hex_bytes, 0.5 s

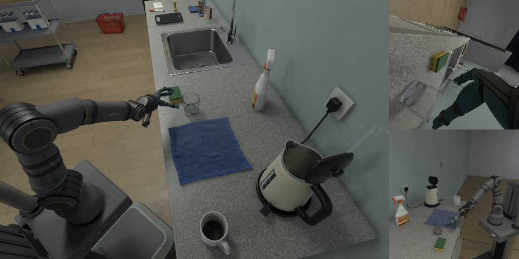R -112 585 633, 84 45 30, -32 -3 95, 81, tips 13 -10 103, 17 86 105, 3 89 105. Camera 700, -3 78 62, 100 4 0

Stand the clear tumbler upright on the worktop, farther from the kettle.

7D57FC7BE800800800000800800800800800800800800800
